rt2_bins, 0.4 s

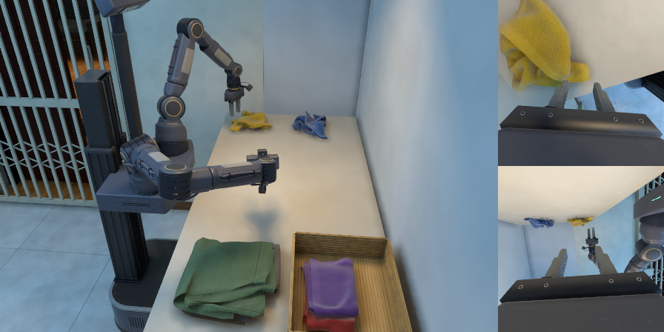R 473 -75 188, -17 94 -31, -98 -17 0, 50. L 296 508 107, 1 1 -100, -44 -90 -1, 45. Base. Camera 586 -1425 973, -10 85 -52, 99 11 -1

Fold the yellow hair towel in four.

0 128 128 128 128 128 128 139 114 123 98 128 128 76 159 128 128 128
